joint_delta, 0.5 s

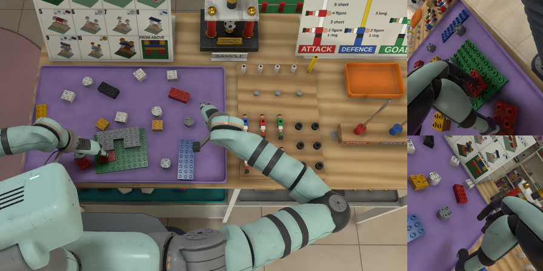R joints 31 72 -36 127 67 -72 64, 433 -248 923, 0 1 -100, 95 30 0, 37, tips 13 6 95, 12 73 96, 5 37 62. L joints 53 54 -70 118 82 -63 10, 357 98 836, -2 15 -99, -16 98 15, 49, tips 13 4 104, 12 -80 105, 5 -36 62. Torso joints 272. Base. Camera 19 -237 1949, 35 0 -94, 1 -100 0

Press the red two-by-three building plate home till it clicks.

R499502501503500499502499t500500500i500500500m500500500 L524515505527523479527501t500500500i500498500m500500500 B500500500
